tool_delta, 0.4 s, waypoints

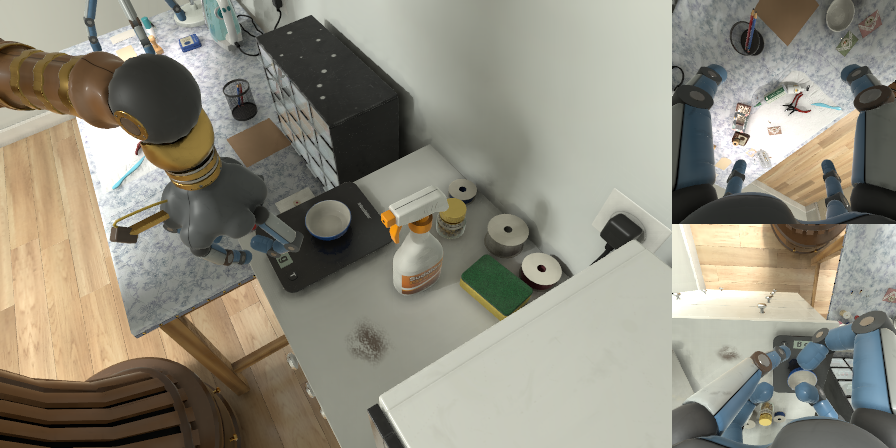R -201 524 339, 0 100 1, 25 -1 97, 15, tips 0 0 178, 34 0 133, 0 35 132, -34 0 132. L -561 530 1030, 0 100 0, 48 0 -88, 195, tips 0 110 179, 110 0 179, 0 -110 179, -110 0 179. Camera 668, -10 80 59, 99 12 0

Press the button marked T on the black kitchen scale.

R500499498501500500501i500500500m500500500r500500500 L500500500500500500500
